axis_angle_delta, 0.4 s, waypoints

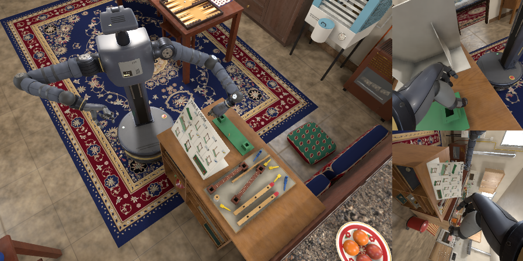R 437 -200 365, 79 21 -57, -26 97 0, 30, tips 15 16 124, 15 78 125, 6 43 74, -10 40 66, -21 39 60. L 375 454 84, -33 -10 -94, -28 96 0, 40, tips 15 -9 125, 15 -84 125, 6 -43 74, -10 -40 66, -22 -39 59. Base. Camera 1221 -34 1499, -46 20 -87, 34 94 4

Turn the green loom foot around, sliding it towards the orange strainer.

right position: 0.0 0.0 0.0; gripper: 3.1; thumb: -0.1 -0.1 0.0; index: 0.0 0.0 0.0; middle: 0.0 0.0 0.0; ring: 0.0 0.0 0.0; little: 0.0 0.0 0.0
left position: 3.6 4.8 -2.1; rotation: 0.38 -0.55 -0.74 0.5; gripper: 4.0; thumb: 0.0 0.0 0.0; index: 0.0 0.0 0.0; middle: 0.0 0.0 0.0; little: 0.0 0.0 0.0
base: 0.0 0.0 0.0
